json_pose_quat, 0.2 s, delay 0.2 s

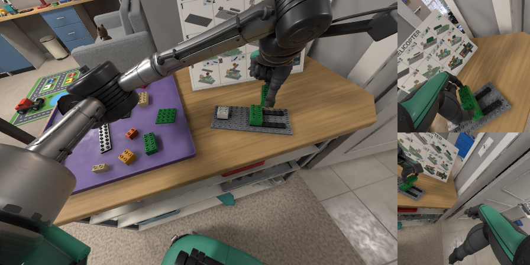R 390 -303 279, 0 0 -100, 100 -1 0, 96, tips 15 -12 123, 21 106 124, 4 106 125, -13 107 122, -28 104 102. L 567 0 97, -1 0 -100, -100 -8 1, 38, tips 15 -10 124, 14 -82 125, 6 -45 63, -10 -43 56, -22 -42 51. Base. Camera 232 32 349, 53 30 -79, 34 -93 -13
{"right": {"position": [0.390, -0.303, 0.279], "rotation": [0.001, -0.711, -0.703, -0.001], "gripper": 0.096, "thumb": [0.015, -0.012, 0.123], "index": [0.021, 0.106, 0.124], "middle": [0.004, 0.106, 0.125], "ring": [-0.013, 0.107, 0.122], "little": [-0.028, 0.104, 0.102]}, "left": {"position": [0.567, 0.000, 0.097], "rotation": [0.002, 0.734, -0.679, -0.002], "gripper": 0.038, "thumb": [0.015, -0.010, 0.124], "index": [0.014, -0.082, 0.125], "middle": [0.006, -0.045, 0.063], "ring": [-0.010, -0.043, 0.056], "little": [-0.022, -0.042, 0.051]}, "base": [0.000, 0.000, 0.000]}

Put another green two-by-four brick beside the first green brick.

{"right": {"position": [0.390, -0.303, 0.278]}, "left": {"position": [0.562, -0.024, 0.064], "rotation": [0.002, 0.746, -0.666, -0.002], "gripper": 0.023, "thumb": [0.018, -0.050, 0.114], "index": [0.019, -0.043, 0.114], "ring": [-0.010, -0.042, 0.056], "little": [-0.021, -0.041, 0.052]}}
